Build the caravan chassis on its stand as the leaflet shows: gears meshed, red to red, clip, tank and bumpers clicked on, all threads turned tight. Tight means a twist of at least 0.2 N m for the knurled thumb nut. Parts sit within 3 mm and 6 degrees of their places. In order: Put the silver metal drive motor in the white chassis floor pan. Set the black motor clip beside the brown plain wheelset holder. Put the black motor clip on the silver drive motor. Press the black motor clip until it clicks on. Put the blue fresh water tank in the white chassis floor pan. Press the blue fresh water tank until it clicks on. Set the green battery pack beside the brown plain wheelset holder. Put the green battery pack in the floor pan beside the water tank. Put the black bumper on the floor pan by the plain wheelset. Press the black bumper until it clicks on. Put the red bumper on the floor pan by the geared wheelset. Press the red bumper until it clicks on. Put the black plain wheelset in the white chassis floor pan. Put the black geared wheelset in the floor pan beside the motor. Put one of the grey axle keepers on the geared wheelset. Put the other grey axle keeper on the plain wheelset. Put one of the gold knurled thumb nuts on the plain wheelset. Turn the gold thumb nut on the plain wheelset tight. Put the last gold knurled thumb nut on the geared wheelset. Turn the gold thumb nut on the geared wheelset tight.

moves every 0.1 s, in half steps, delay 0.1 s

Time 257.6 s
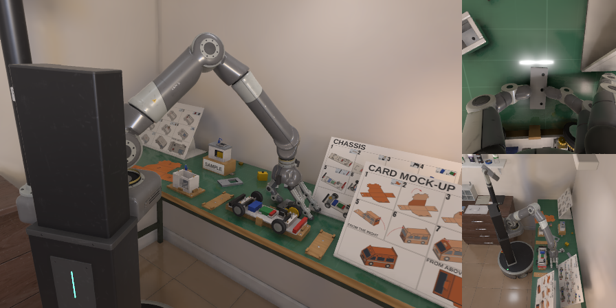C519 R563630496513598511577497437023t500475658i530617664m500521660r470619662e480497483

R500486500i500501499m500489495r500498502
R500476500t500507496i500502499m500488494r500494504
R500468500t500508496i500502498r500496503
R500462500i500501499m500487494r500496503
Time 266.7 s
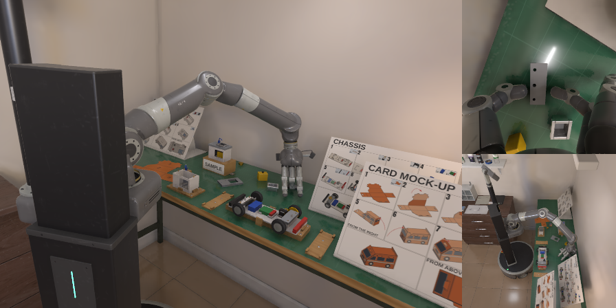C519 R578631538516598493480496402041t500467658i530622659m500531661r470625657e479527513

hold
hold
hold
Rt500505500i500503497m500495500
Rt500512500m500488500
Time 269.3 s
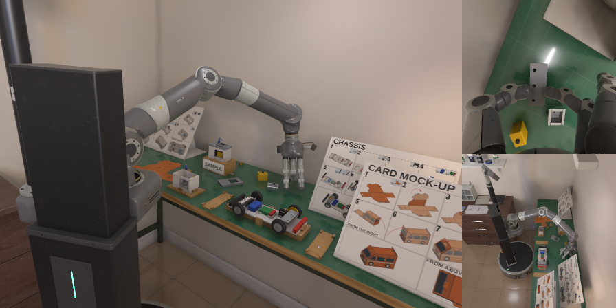C519 R578621538516598493481496402023t500474658i530612667m500520660r470605671e478522511

R486458486505492496500i500493504m500486493
R475456473511486489500t500507497i500493504m500490495r500495502
R464468463513480484500t500506497i500493504m500491496r500495502
R460474458515476483500m500490496
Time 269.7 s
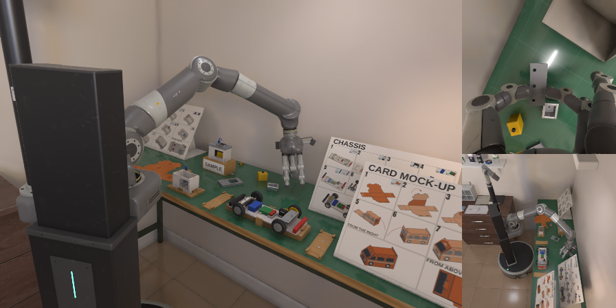C519 R574613533522597501489503401023t500474658i530602673m500520660r470598675e469506506

R457474455515474483500t500508497m500489495
R448476445512472480500t500508496m500487494
R443478441511470479500i500499500e457414407
R439480436507468478500e463426399
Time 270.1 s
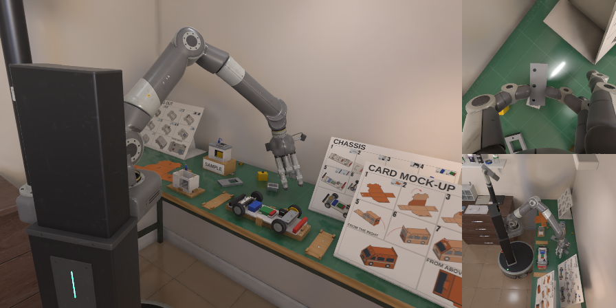C519 R564608523535592517512513402023t500474658i530598675m500520661r470595676e459486488

R436486430499466481500i500499500m500488494e468438396
R434490429492466486500i500497501e472450399
R427496423486464491500
R422500417477460496500
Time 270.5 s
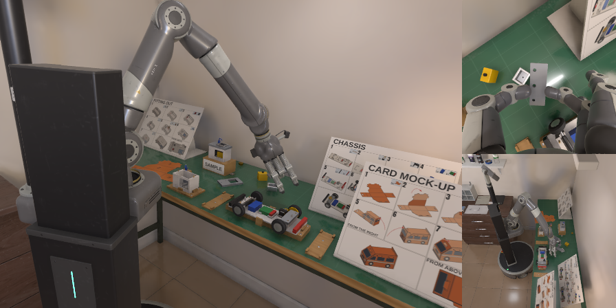C519 R549604508542587525539507408023t500474658i530596676m500520661r470595676e452474465

R420502415472456506500
R420506417471454518500
R425512418470456527500m500489494
R433518421471458531500
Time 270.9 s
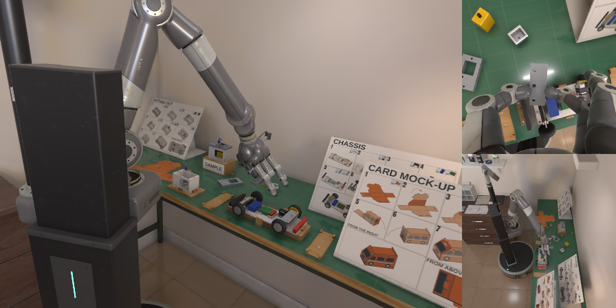C519 R531605489529594520568494427023t500474658i530595676m500520661r470595676e443470457

R456528447479472523500
R482536475490488513500
R495528493t500506497m500490495
R499510498t500504498m500493497r500499501
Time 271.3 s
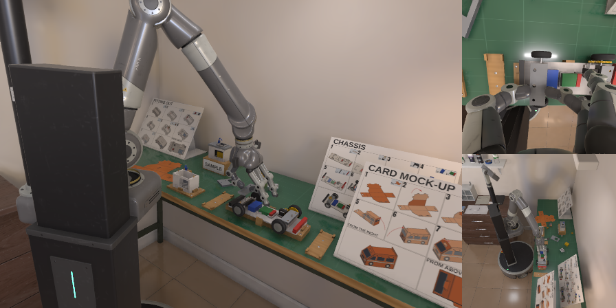C519 R522611480514598512581496441022t500474658i530595676m500520660r470595676e447471458

R499500498499500503500m500494497
Ri500502499r500502499
Ri500504498r500503498
Rr500504498
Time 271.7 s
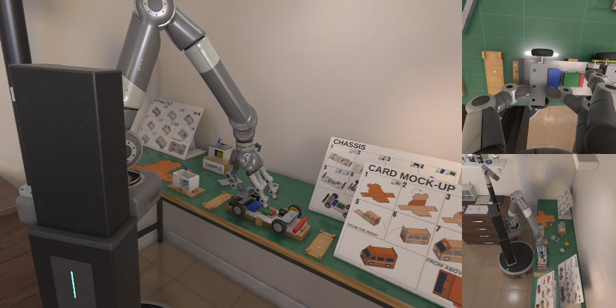C519 R522612479513598512581497441022t500474658i530595676m500520660r470595676e447471459

hold
hold
R500512500
R500522500
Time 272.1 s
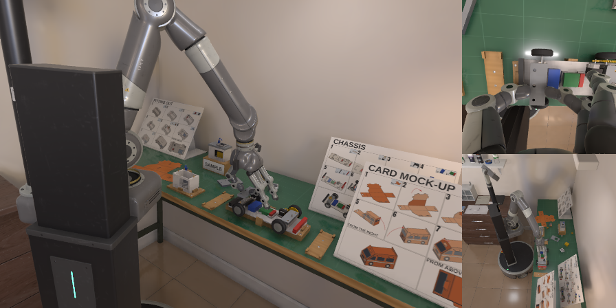C519 R522613479513599512581497441022t500474658i530598674m500520660r470599674e448471459

R502526499
R502522499
R500516500
R500514500
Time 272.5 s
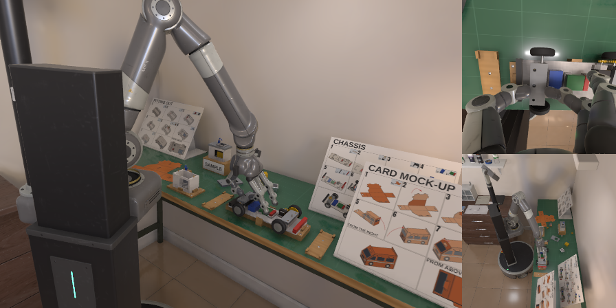C519 R522618479512599512581497441022t500474658i530598674m500520660r470599674e452473461

R500512500
R500510500
R500506500
hold
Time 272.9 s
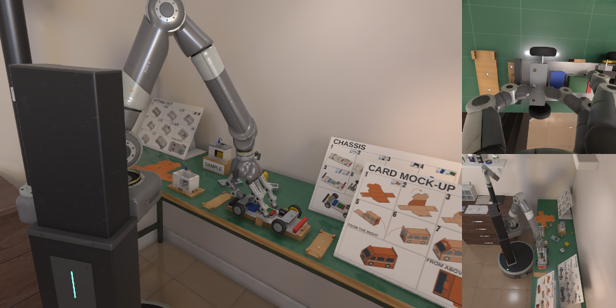C519 R522620479512599512581497441022t500474658i530598674m500520660r470599674e453474462

Rt500505498i500499501m500493497r500498501
Ri500498501m500491496r500497501
Rm500493497r500498501
Rt500502499i500500499m500497499r500501500
Rt500499500i500502499m500501500r500502499
Rt500498500i500502499m500502500
Rt500496500m500504500
Rt500495500m500505500
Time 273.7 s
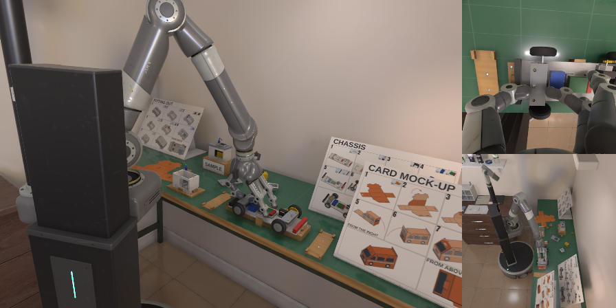C519 R522620479512599512581497441026t500473658i530598674m500522660r470598674e454474462

Rt500493500i500512493m500509500r500513493
Rt500495500i500519489r500516490
Rt500497500i500519488r500516490
Ri500514490r500514490
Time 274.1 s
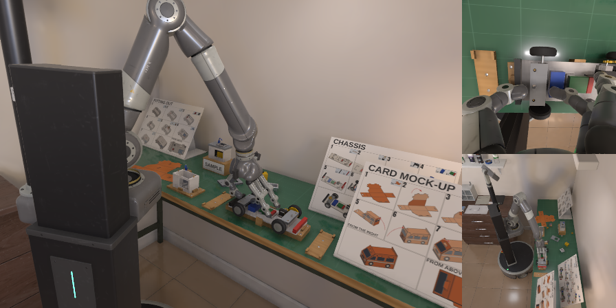C519 R522620479513599512581497441040t500467658i530615665m500530661r470613666e454474462

Ri500508493r500510493
Ri500506495r500507494
R500498500
R500488500r500501498
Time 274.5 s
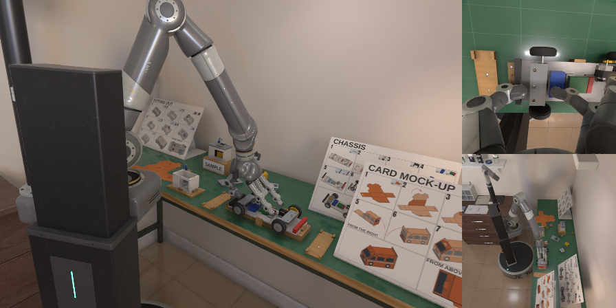C519 R522620479513599512581497441041t500466658i530624657m500531661r470621660e453474462

R500476500r500505496
R500468500r500505496
R500466500
R500478500
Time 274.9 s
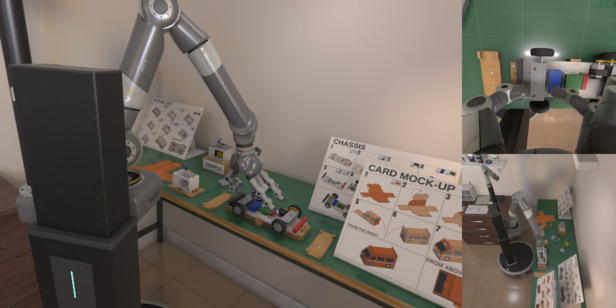C519 R522614479513598512581497441041t500466658i530625657m500531661r470624658e448472459

hold
R500500500
hold
R496498501500498500500t500504500m500496500
